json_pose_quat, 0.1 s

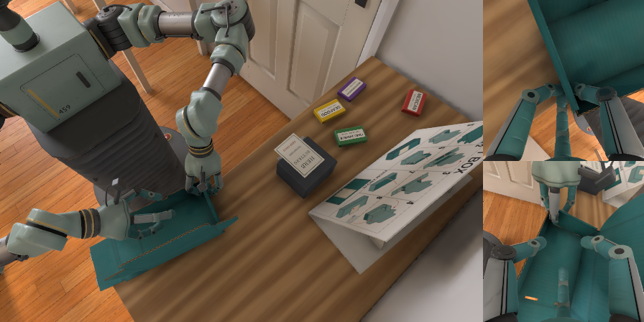R 544 -2 108, 21 73 -66, 95 -32 -5, 63, tips 0 -39 146, 34 20 146, -35 20 147. L 544 124 30, 23 -27 -93, -12 -96 24, 5, tips 0 17 146, 7 -3 145, -4 -5 145. Base. Camera 854 57 804, -37 23 -90, 65 76 -7
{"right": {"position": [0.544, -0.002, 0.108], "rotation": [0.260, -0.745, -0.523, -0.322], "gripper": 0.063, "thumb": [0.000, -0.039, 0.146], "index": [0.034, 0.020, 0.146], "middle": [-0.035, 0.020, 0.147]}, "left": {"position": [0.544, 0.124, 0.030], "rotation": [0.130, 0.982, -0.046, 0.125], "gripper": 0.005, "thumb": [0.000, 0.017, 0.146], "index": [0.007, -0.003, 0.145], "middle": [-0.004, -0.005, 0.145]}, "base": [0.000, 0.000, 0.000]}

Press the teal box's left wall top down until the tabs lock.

{"right": {"position": [0.555, 0.011, 0.109], "rotation": [0.258, -0.743, -0.521, -0.332], "gripper": 0.055, "thumb": [0.000, -0.035, 0.146], "index": [0.030, 0.018, 0.146], "middle": [-0.031, 0.018, 0.147]}, "left": {"position": [0.544, 0.124, 0.029], "rotation": [0.131, 0.982, -0.046, 0.125], "gripper": 0.000, "thumb": [0.000, 0.008, 0.142], "index": [-0.004, 0.003, 0.139], "middle": [0.005, 0.002, 0.138]}}
